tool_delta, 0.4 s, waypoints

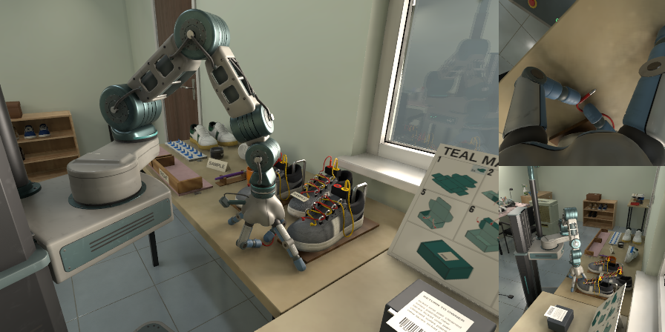R 36 467 627, 1 100 -1, 75 -1 66, 14, tips 0 -16 128, 131 0 131, 0 17 127, -127 0 134. Base. Camera 456, 0 35 94, 100 0 0

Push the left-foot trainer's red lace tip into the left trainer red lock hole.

R508499513501502500500t500500500i498500502m500500500r502500502 B500500500
